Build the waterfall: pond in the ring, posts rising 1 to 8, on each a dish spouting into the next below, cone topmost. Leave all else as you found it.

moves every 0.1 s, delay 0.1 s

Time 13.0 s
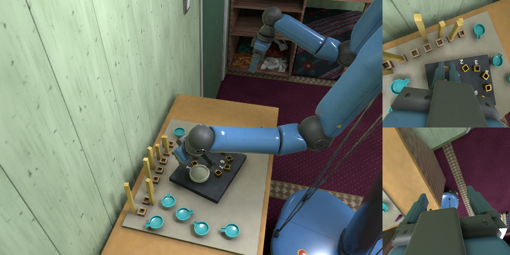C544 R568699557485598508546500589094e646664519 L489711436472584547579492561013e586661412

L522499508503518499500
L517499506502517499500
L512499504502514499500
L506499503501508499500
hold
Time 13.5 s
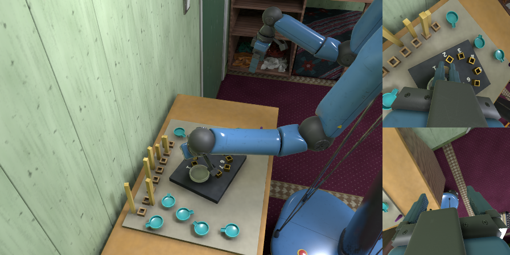C544 R568699557485598508546500589094e646664519 L499711441490581557594488533013e585661411

hold
hold
L499505498
L498510496
L497509495
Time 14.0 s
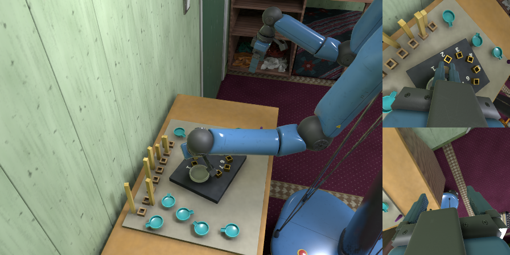C544 R568699557485598508546500589094e646664519 L500712441492581557594488531013e584661411

L497505495
L498503496
L499503497499500501500
L500503499496500503500
L501504501491500505500
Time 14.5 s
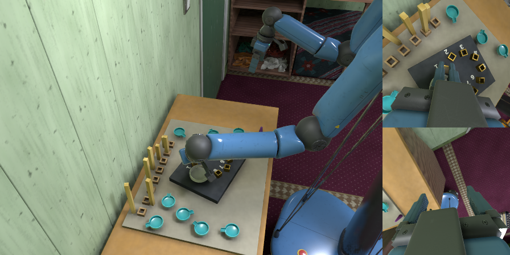C544 R568699557485598508546500589094e646664519 L498715439491581557594488531013e583660411

L502508502489500505500
L501511503491500505500
L500510502495500503500
L500507501498500501500
L500504500
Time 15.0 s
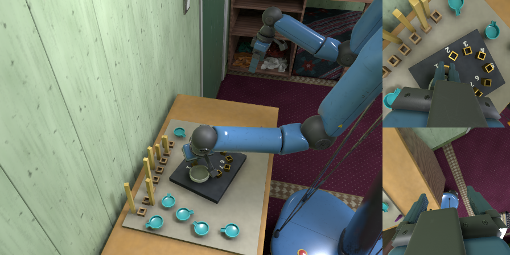C544 R567699557485599508546500589094e646664519 L499719440485588545595500532013e588662413

hold
hold
hold
L500501500500500500510
hold
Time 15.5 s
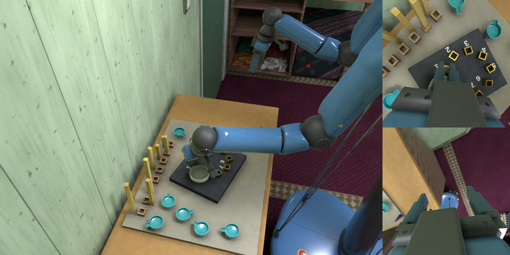C544 R568699557484598508546500589094e646664519 L499719440485588544595500532013e588662413

hold
hold
hold
L500495500
L501489500
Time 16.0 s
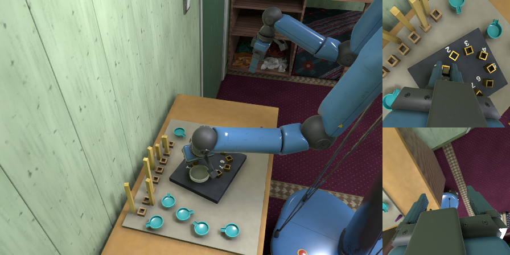C544 R568699557485598508546500589094e646664519 L499720440485588544595500532023e588662413

L501485500
L499483500500499500507
L494484503499494499500
L488486506498489499500
L483488509498485499500
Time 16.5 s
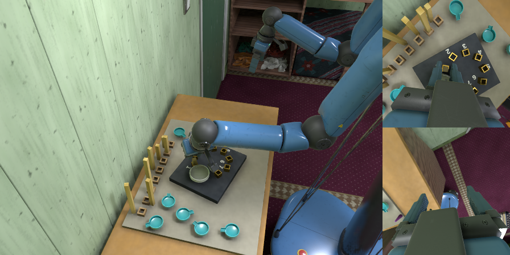C544 R568699557485598508546500589094e646664519 L498712440483589543593500536023e588662413

L479488511498483499500
L478490513498482499500
L478492514498482499500
L479494516498482499500
L481496518498482498500
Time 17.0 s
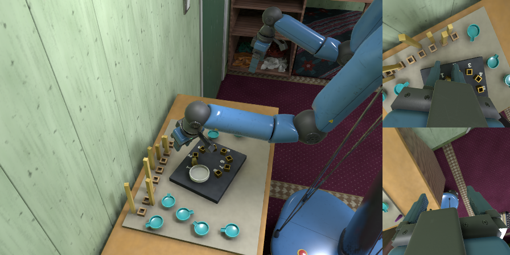C544 R568699557485598508546500589094e646664519 L487707446473591532578500563030e582660417

L483497519498482498500
L484497520498482498500
L484497518499482498500
L484496514499482498500
L488497508499483498500
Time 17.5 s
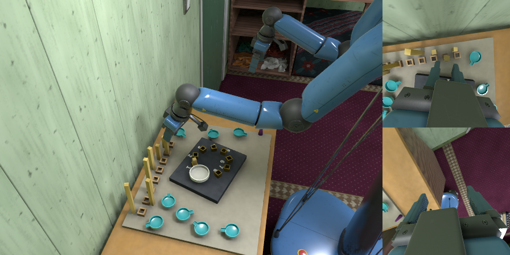C544 R568699557485598508546500589094e646664519 L477705456468593519552500586030e573654425

L491497504499486498500
L495498502499492499500
L499499501500498500500
hold
hold
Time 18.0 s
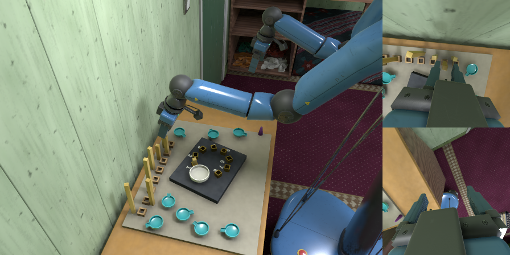C544 R568699557485598508546500589094e646664519 L472704459468594511534500594030e568651428

L500504499500498500500
L500509499500496500500
L500512500500497500500
L500514500
L500510500
